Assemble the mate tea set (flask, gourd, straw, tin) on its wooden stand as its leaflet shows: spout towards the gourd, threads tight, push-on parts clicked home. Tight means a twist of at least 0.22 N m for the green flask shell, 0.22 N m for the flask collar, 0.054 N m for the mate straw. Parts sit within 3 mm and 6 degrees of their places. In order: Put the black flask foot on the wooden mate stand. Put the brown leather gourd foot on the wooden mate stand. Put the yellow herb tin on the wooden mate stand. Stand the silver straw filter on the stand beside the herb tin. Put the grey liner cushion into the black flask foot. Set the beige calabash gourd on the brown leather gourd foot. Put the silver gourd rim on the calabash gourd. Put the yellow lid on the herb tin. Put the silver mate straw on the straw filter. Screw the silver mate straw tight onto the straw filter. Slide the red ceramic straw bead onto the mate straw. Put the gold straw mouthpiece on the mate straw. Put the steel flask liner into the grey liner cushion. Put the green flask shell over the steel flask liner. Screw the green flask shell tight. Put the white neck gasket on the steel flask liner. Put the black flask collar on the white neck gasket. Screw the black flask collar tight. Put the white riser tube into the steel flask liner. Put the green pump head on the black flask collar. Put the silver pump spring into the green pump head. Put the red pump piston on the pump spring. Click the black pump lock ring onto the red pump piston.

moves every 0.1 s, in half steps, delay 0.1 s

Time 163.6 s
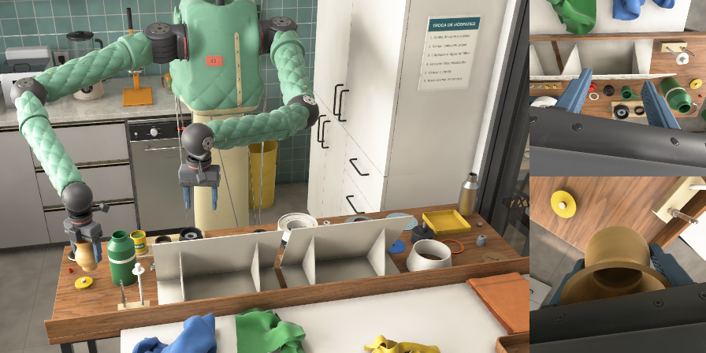C529 R365765612500600499589500454079e298667715 L456714595500600501400500505064e535678695

R549458590
R553472597e485492518
R553480597e491494511
R554486599e492498510
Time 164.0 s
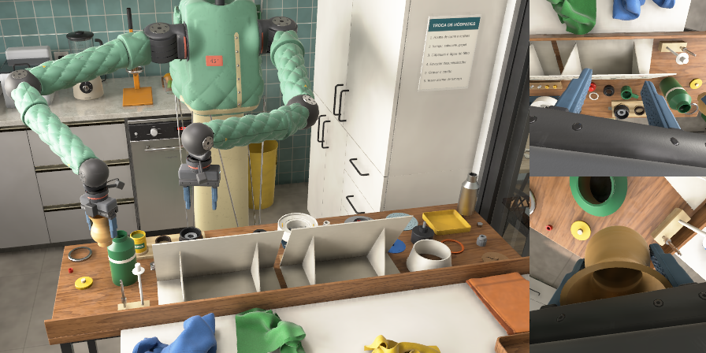C529 R375757631500600499589500454079e292663721 L456714595500600501400500505064e535678695

R554486599e494502509
R553486600e496504508
R552488598e498502504
R552490598
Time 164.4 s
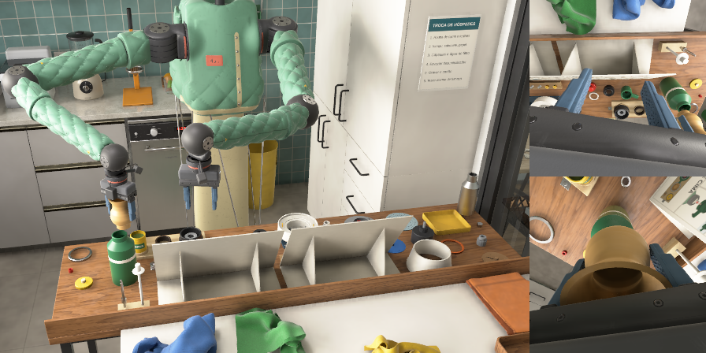C529 R386754651500600499589500454079e289662726 L456714595500600501400500505064e534677695

R552492598
R552502595
R551514594
R547532589
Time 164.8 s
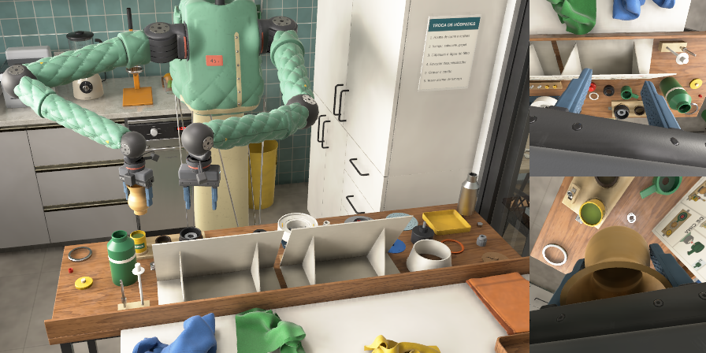C529 R397755671500600499589500454079e289664727 L456714595500600501400500505064e534677695

R542550581
R536570565
R528586551e525538473
R516596533
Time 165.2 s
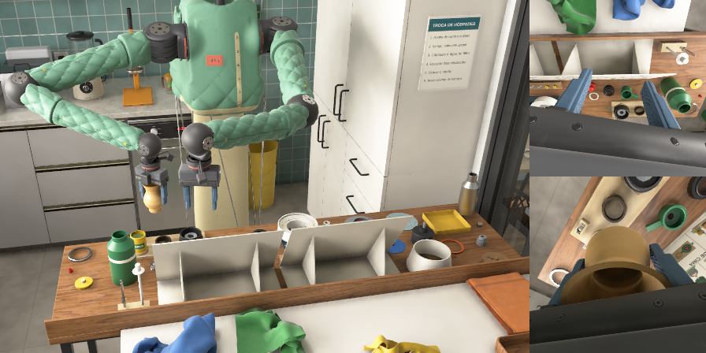C529 R405768687500600500589500454079e293672723 L456714595500600501400500505064e534677695

R511598519
R505598511
R502590506
R501572504
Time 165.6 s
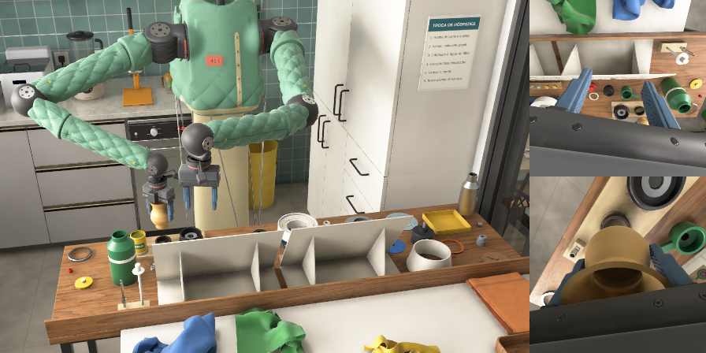C529 R407789690500600500589500454079e297681720 L456715594500600501400500505064e534677695

R502550503
R501524502
hold
hold
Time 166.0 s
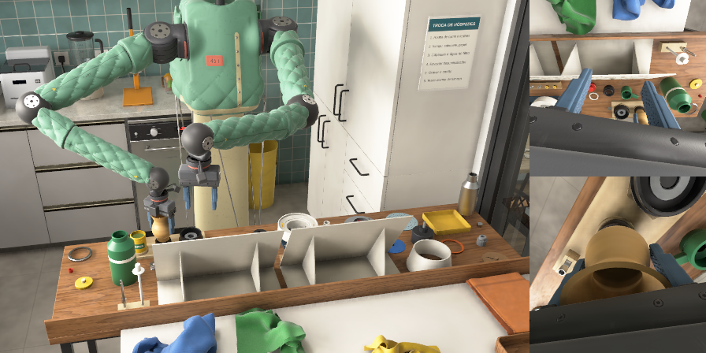C529 R407799690500600500589500454079e299685719 L456714595500600501400500505064e534677695

R502496503
R502498503
R499502506
R499508508
R500514507
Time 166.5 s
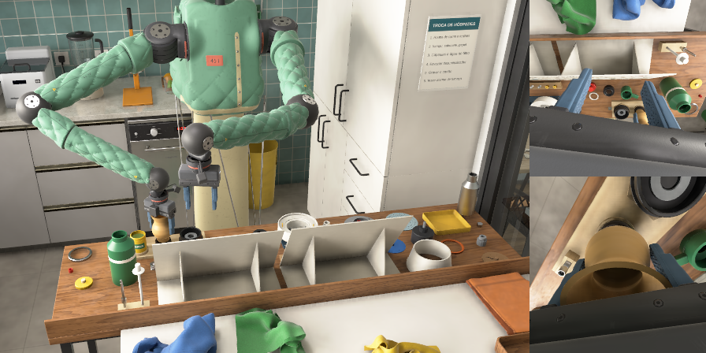C529 R406800691500600500589500454079e299685719 L456714595500600501400500505064e534677695

R501518504
R501520504
R501516504
R501508502
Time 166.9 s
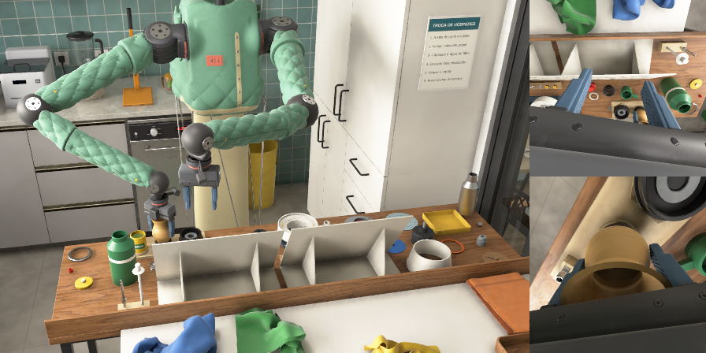C529 R406804691500600500589500454079e300687719 L456714595500600501400500505064e534677695

R501500502
hold
hold
R501500502500502500513
Re506498491
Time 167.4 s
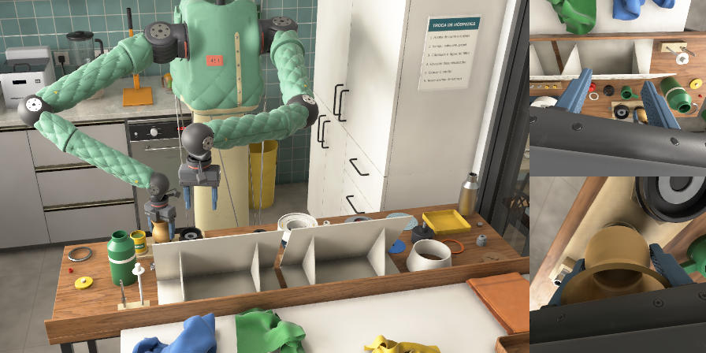C529 R406805691500600500589500454079e300687719 L456714595500600501400500505064e534677695

R501500502500500500500
hold
hold
hold
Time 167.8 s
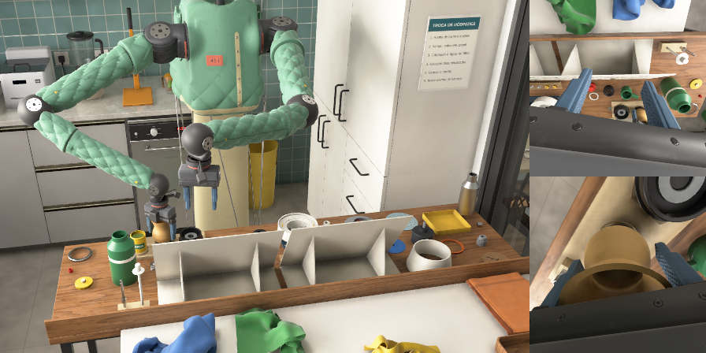C529 R406805691500600500589500454092e300687718 L456715594500600501400500505064e534677695

R501468504
R501438504
R502418503
R501418502
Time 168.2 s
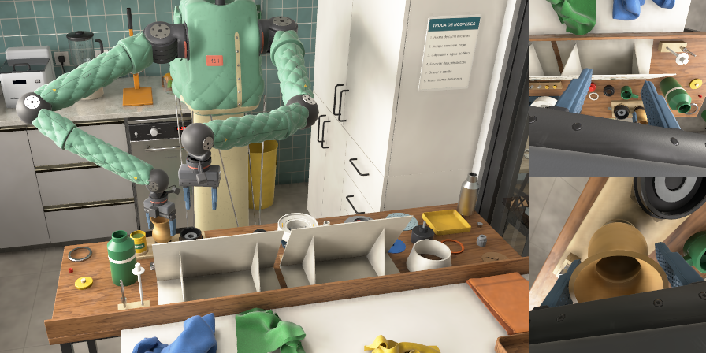C529 R406797691500600500589500454092e297682720 L456714595500600501400500505064e534677695

R493426500500504500500
R481436497500508500500
R451460496500514500500
R420484490500520500513
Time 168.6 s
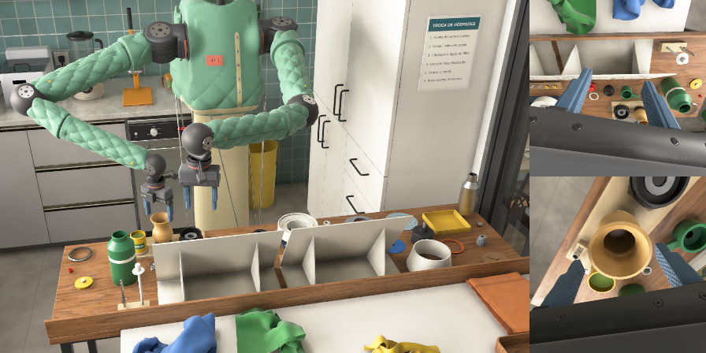C529 R403783690500600500587499450092e291675726 L456714595500600501400500505064e534677695

R403506487500522500500e459464553
R399518485500524500500
R401524484501524502500
R403528487501524502500
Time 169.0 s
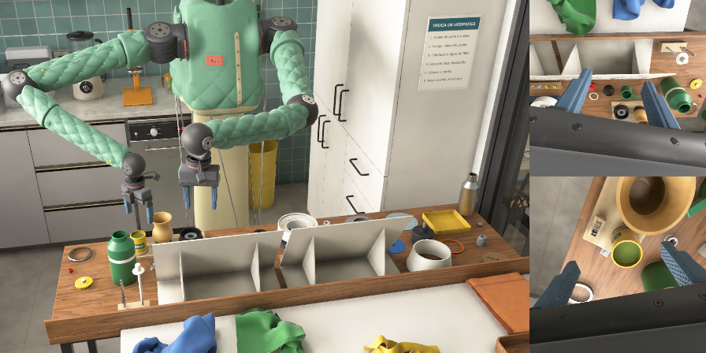C529 R382785687501600500577499436105e282668739 L456714595500600500400500505064e534677695

R404530484500524500500
R402532485500524500500
R401532484498524501500
R405534486498524501500
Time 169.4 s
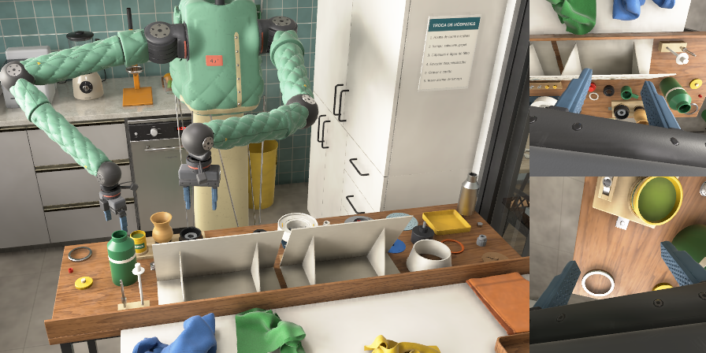C529 R361792683501600500564500423105e278664748 L456714595500600501400500505064e534677695

R402538485500524500500
R405542486500524500500
R416546488500522503500
R427552490500522503500
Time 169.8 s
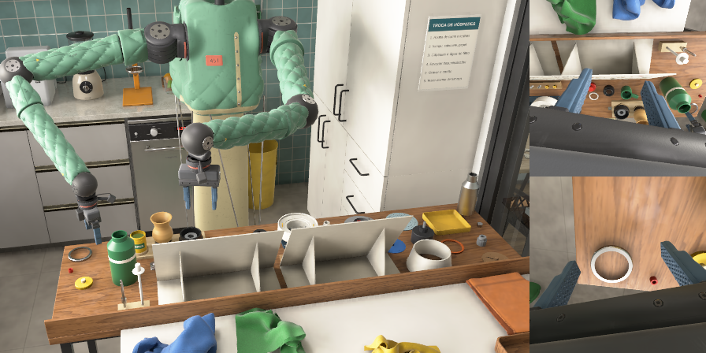C529 R340801680501600500550500413105e276663752 L456714595500600500400500505064e534677695

R452550494498518501500e514518471
R476538497500512500500e514518471
R492518499
hold
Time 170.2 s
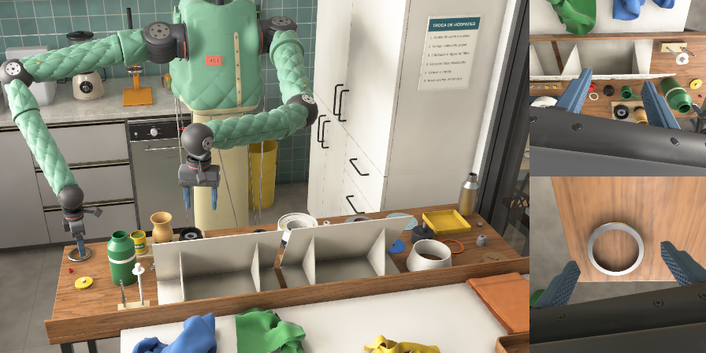C529 R331812678501600501539500408105e277666749 L456715594500600501400500505064e534678695

R502496503498500501500
hold
hold
R499508506
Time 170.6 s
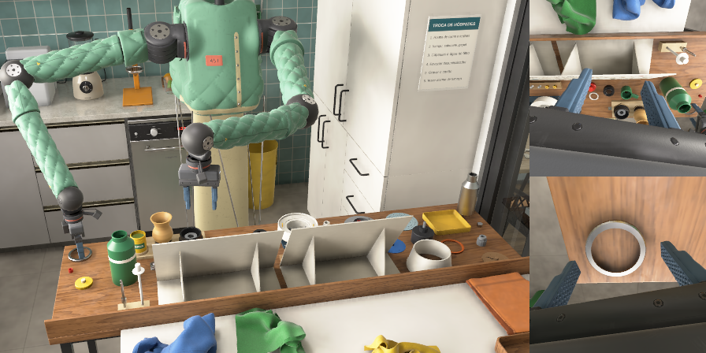C529 R331812678500600500539500408105e277666750 L456714595500600500400500505064e534678695

R495518506498502501500
R496522505
R498522504
R502518503
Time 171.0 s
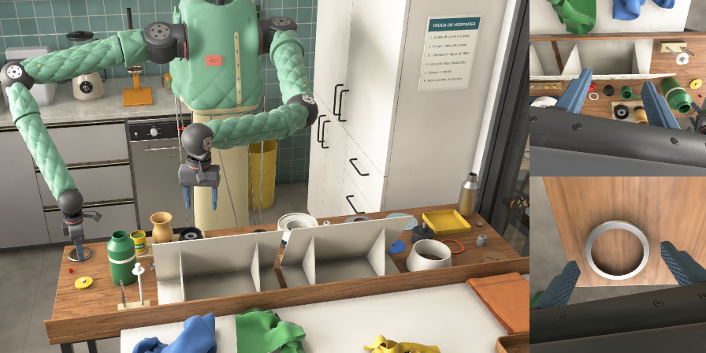C529 R330816678500600500538500408105e278668748 L456714594500600501400500505064e534677695

R502512503
R502504503
R502500503500500500500
hold
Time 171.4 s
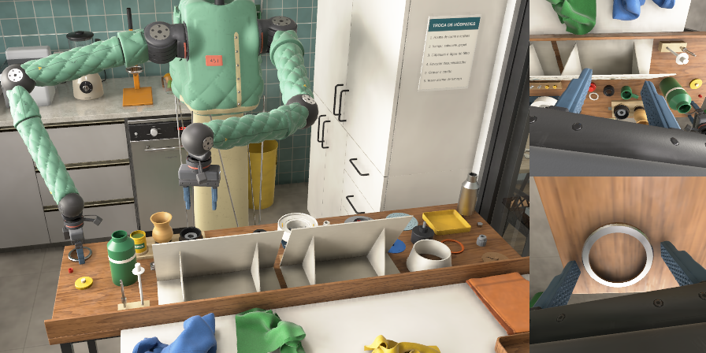C529 R330819678500600500538500408105e279669747 L456714595500600501400500505064e534678695

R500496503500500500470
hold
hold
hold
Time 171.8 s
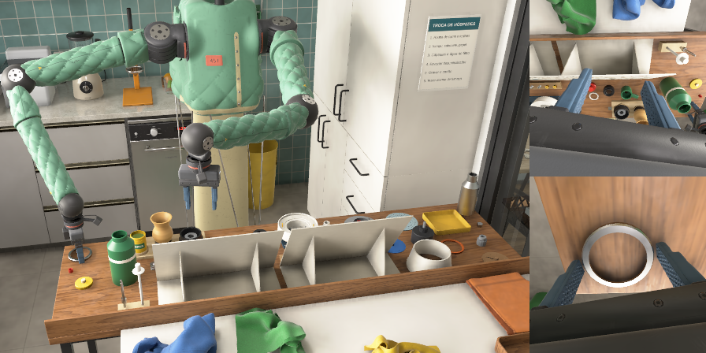C529 R330819678500600500538500408085e279669747 L456714595500600501400500505064e534678695

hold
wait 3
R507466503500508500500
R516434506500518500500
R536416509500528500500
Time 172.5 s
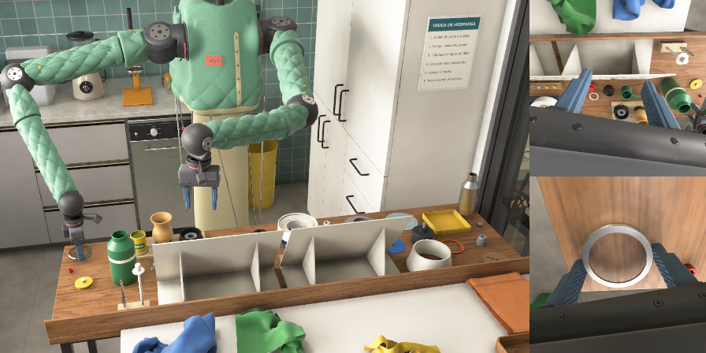C529 R331813679500600500533500405085e277666750 L456715594500600501400500505064e534677695

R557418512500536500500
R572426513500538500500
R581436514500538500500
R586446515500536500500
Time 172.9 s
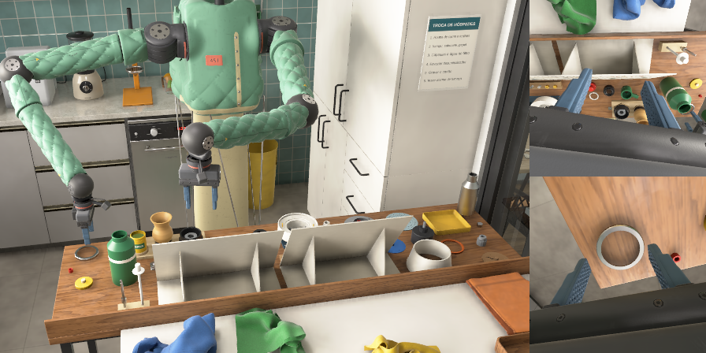C529 R345797681500600499506499400075e276663752 L457714595500600500400500505064e534678695

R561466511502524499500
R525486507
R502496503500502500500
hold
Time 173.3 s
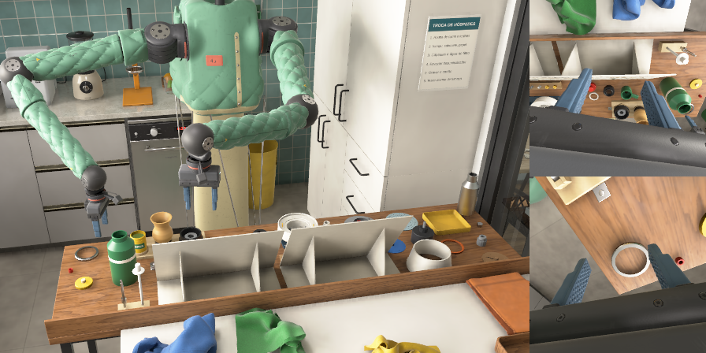C529 R352794682500600500495500400075e276663751 L456715594500600501400500505064e534677695

hold
R488496501500502500500 L503496505
R473500497500504500500
R455524495500504500500
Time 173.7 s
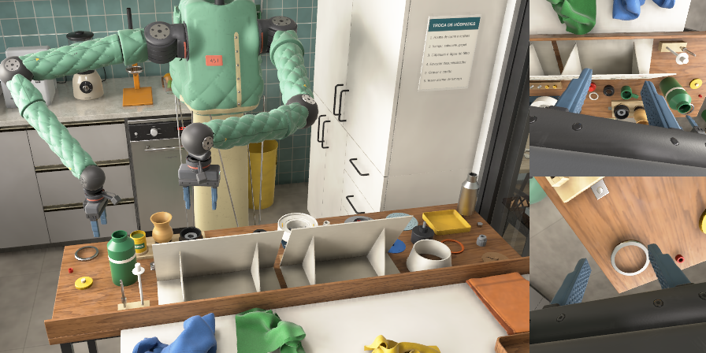C529 R350794682500600500493500400075e276662752 L456714595500600500400500505064e534678695

R444548493500506500530
R444562493500506500500
R451562493500506500500
R466552497498506501500
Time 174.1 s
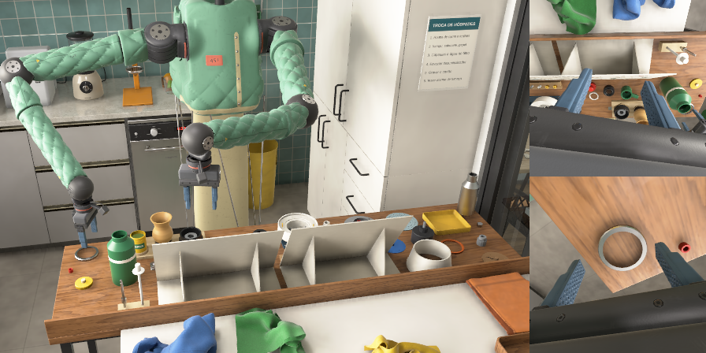C529 R338806680500600500489500401105e276665751 L456714595500600501400500505064e534677695

R483536500498504501500
R495516503
hold
hold
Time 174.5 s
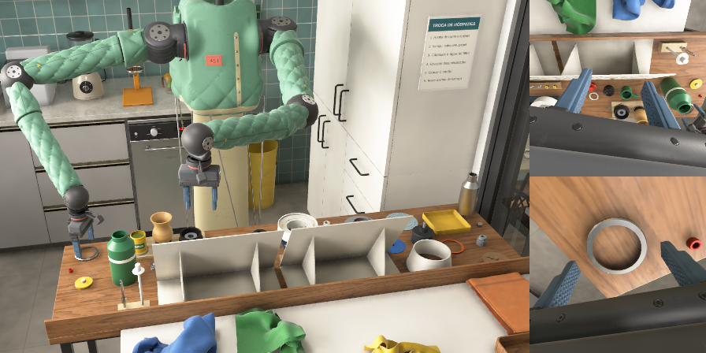C529 R335812679500600500487500401105e277667750 L457714595500600501400500505064e535678695

hold
R502518503
R502536503
R502536503
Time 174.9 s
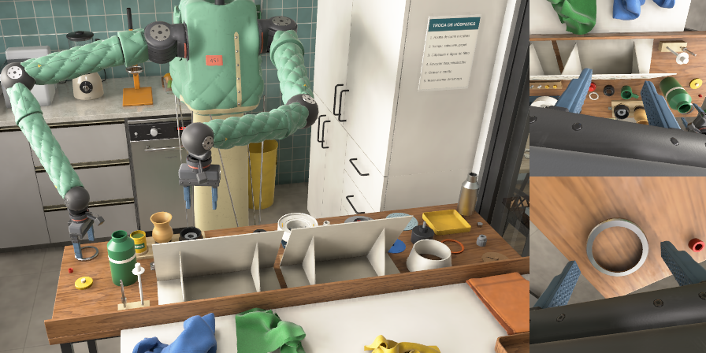C529 R336815680500600500488500401105e278669748 L456714595500600500400500505064e534678695

R502524503
R502510503
R501500502500502500500
hold
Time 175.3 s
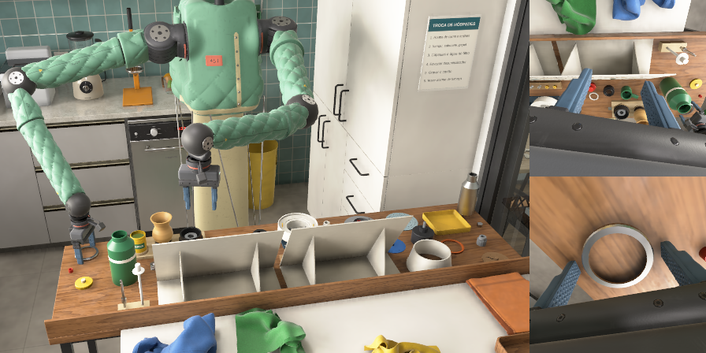C529 R336819680500600500487500401105e279671747 L456714595500600501400500505064e535678695

R502496503500500500470
hold
hold
R501496502
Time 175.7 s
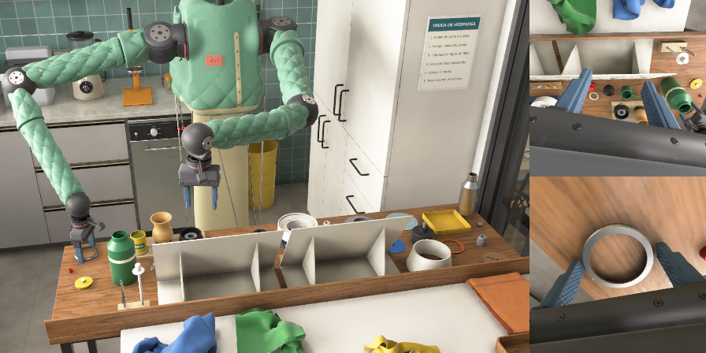C529 R336819680500600500487500401085e279671747 L456714595500600501400500505064e534678695

hold
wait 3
R512470504500508500500
R526444506500518500500
R547432511500528500500
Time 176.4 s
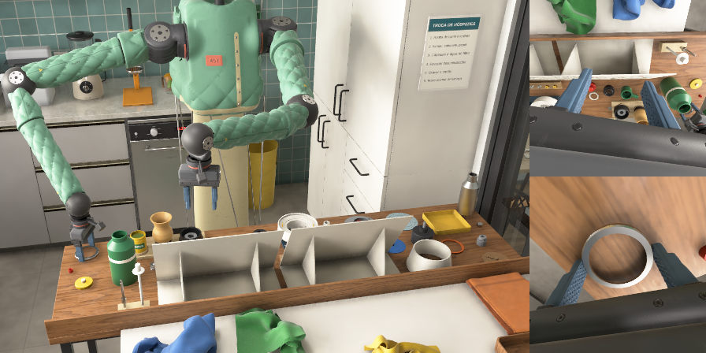C529 R337815680500600500483500401085e278669748 L456715595500600501400500505064e534678695

R566434515500534500500
R577436517500538500500
R578440514500538500500e510502479
R580442513500538500500
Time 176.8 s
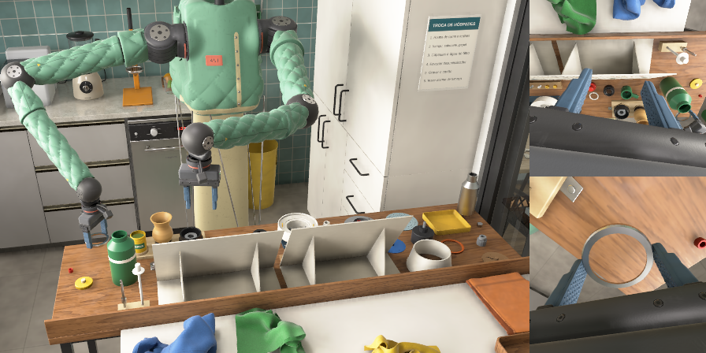C529 R351802682500600500459500409085e278667749 L457714595500600501400500505064e534678695

R582442513500538500500
R583446518502538499500
R582446516500536500500
R580446517500536500500
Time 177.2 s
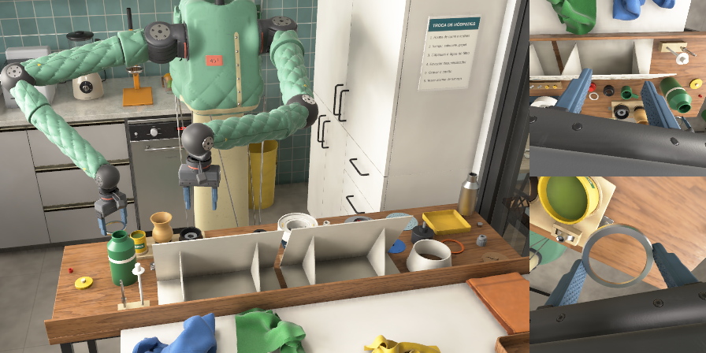C529 R368791685500600500435500424085e280668745 L456714595500600501400500505064e534677695

R584444515500538500500
R585448516502538499500
R586450515500538500500e531522449
R587458517500536500500e534524444
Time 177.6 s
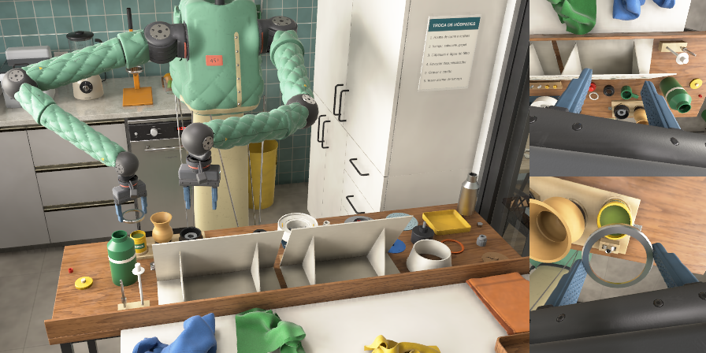C529 R386780688500600500416500445085e284672738 L457714595500600501400500505064e534678695

R589466516500536500500
R579494515500534500500
R565518513500530500500
R538534510500522500500
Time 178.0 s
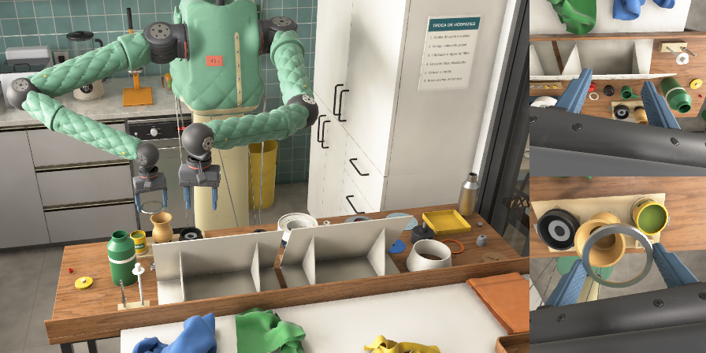C529 R403776691500600499405500469085e291679727 L457714595500600501400500505064e534678695

R516538506500514500500
R503526505500508500500
hold
hold
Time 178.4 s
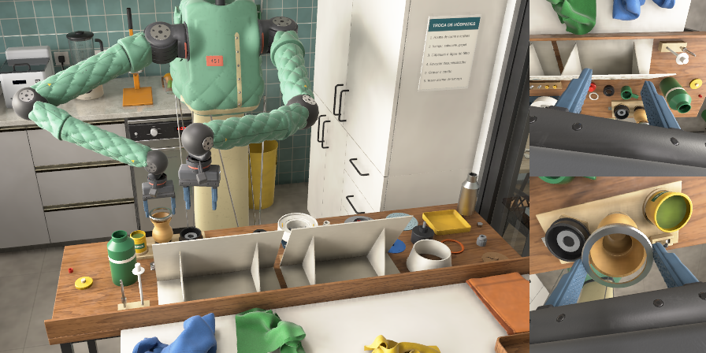C529 R406783691500600500402500479085e294683726 L456714595500600501400500505064e534678695

hold
R501504502
R503510500
R501512502
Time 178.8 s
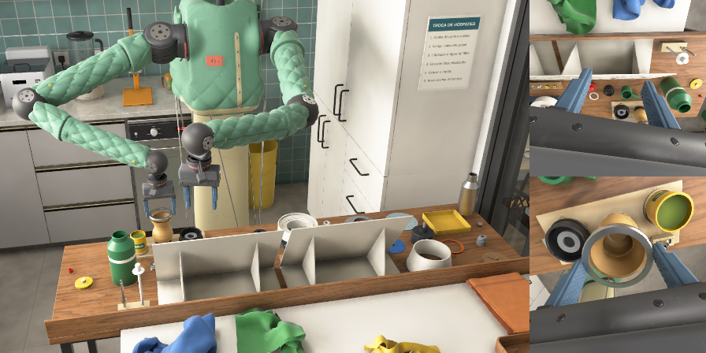C529 R407784691500600500402500478085e294684726 L457714595500600501400500505064e534678695

R500512503
R501512504499500498500
R502510503
R501510502500500500500
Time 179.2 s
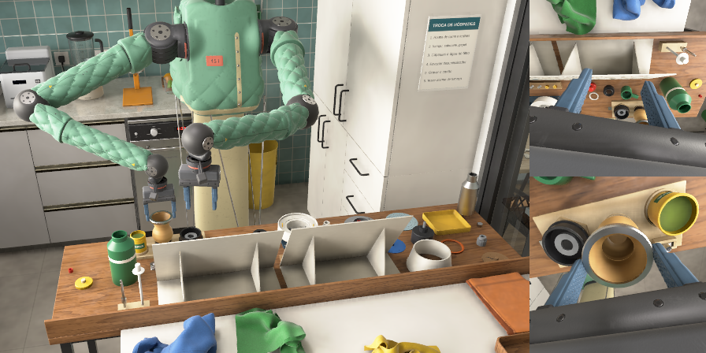C529 R407787691501600499402501478085e294685726 L456714595500600501400500505064e534678695

R501516502
hold
R500516503
hold
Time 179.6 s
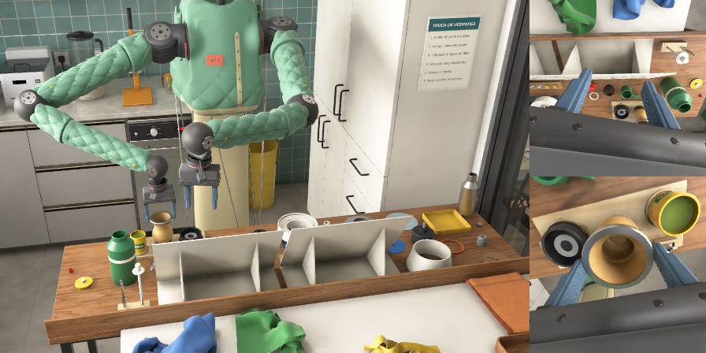C529 R407787691500600499402500479085e295686726 L457714595500600500400500505064e534678695

hold
R501502504
R501496504
hold
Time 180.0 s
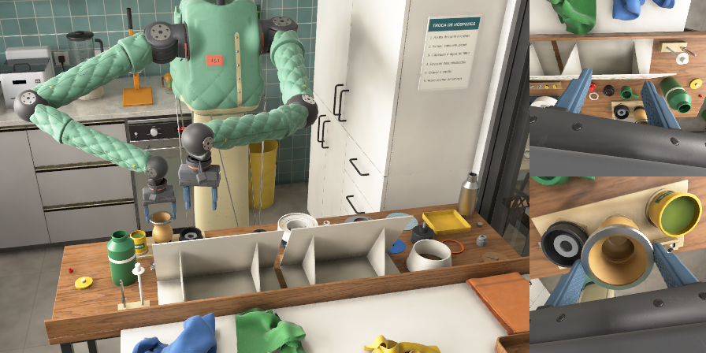C529 R407788691501600499402501479085e294686726 L456715595500600501400500505064e534678695

R502496503500500500510
hold
hold
hold
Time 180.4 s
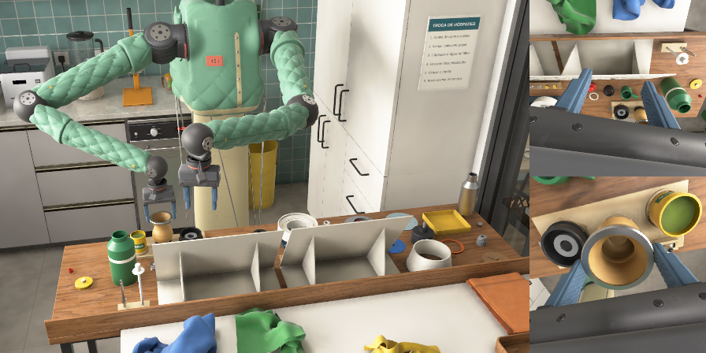C529 R407788691501600500402501479095e294686726 L456714595500600501400500505064e534678695

hold
hold
R497474500e501486494
R491452494500502500500e493474500
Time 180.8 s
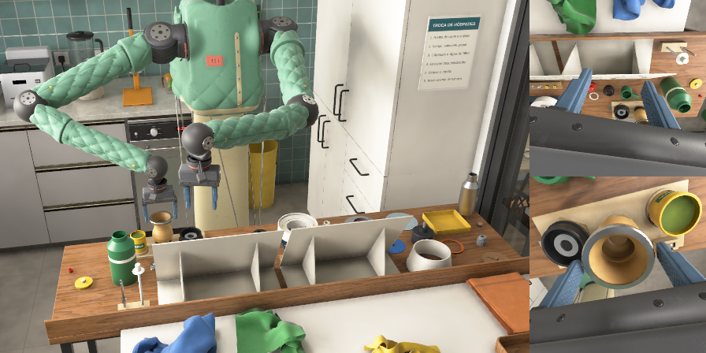C529 R406786691501600500402501478095e294684726 L456714595500600501400500505064e534678695

R471446476500508500500e484468511
R450454459501514502460e478464518
R434460444500518500460
R426466437500518500460
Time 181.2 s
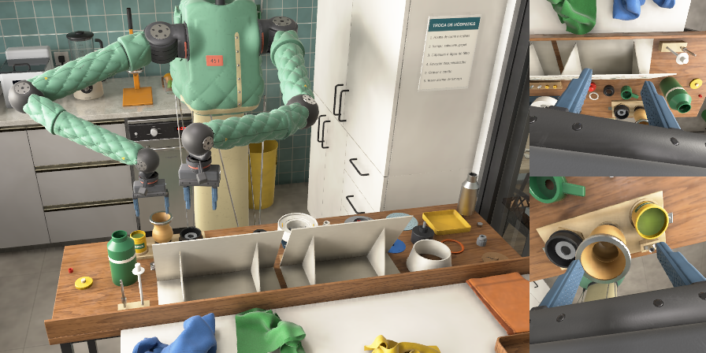C529 R397776682501600500401501487082e288676731 L456714595500600500400500505064e534677695

R425472435500518500460
R425474435500518500473
R424474433500518500500
R424474433498518501500
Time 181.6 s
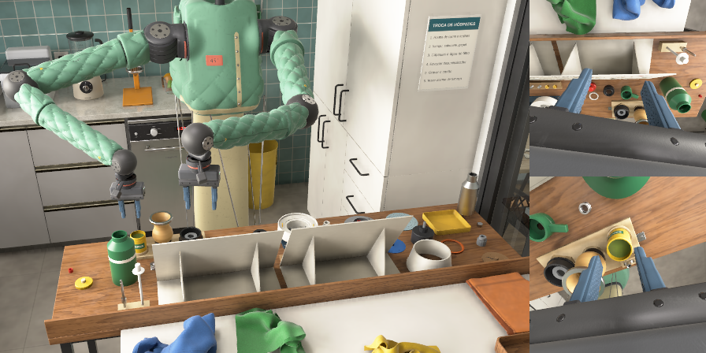C529 R380771668501600500400501501034e284669737 L456714595500600501400500505064e534677695

R424476433500518503500
R424478433501518502500
R425488435500518500500
R424500433498518501500e507498485
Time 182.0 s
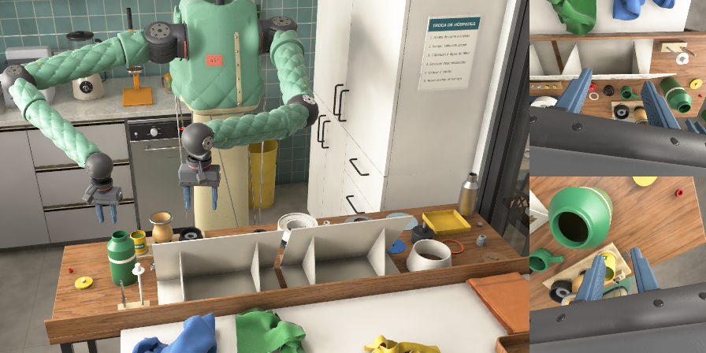C529 R364767653501600501401501514034e282667740 L456714595500600500400500505064e534677695

R426520437498518501500
R432536440498518501500
R445560456498518501500
R459580465498518501500
